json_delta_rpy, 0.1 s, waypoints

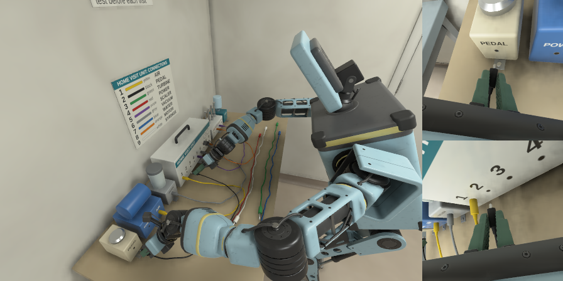R 678 128 47, 64 44 -63, 1 -83 -56, 12. L 680 541 47, 64 30 -71, 0 -92 -38, 12. Base. Camera 284 757 729, 35 -75 -56, -93 -37 -9

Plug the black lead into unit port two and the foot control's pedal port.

{"right": {"position": {"x": 3.0, "y": 0.0, "z": -1.0}, "rotation": {"roll": 0.0, "pitch": 0.0, "yaw": -0.1}, "grip": 0.00}, "left": {"position": {"x": 3.0, "y": 0.0, "z": 0.0}, "rotation": {"roll": -0.2, "pitch": -0.1, "yaw": 0.0}, "grip": 0.00}, "base": {"forward": 0.1, "left": 0.4, "turn_left": 0.0}}
